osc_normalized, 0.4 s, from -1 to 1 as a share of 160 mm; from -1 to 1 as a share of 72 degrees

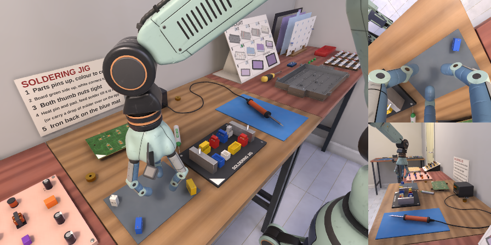R 326 293 912, -9 -3 -100, 94 34 -9, 41, tips 0 -28 146, 25 15 147, -24 15 146. Base. Camera 81 491 1269, 55 -62 -56, -76 -65 -2

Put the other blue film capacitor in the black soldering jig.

[-0.024, 0.244, -0.037, 0.020, -0.034, 0.214, 0.43, 0.000, 0.000, 0.000, 0.000, 0.000, 0.000, 0.000, 0.000, 0.000, 0.000, 0.000, 0.000]
